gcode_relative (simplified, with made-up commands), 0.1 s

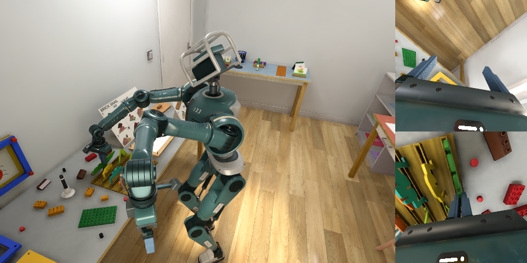R 614 -161 58, 1 0 -100, 84 -54 1, 4. L 390 546 363, 0 0 -100, 0 100 0, 110. Base. Camera 372 938 932, -23 -80 -55, -96 26 3

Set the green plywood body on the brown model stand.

T1 G91 G1 X0.0 Y-0.1 Z1.5 A0.0 B0.0 C0.0 S0.3
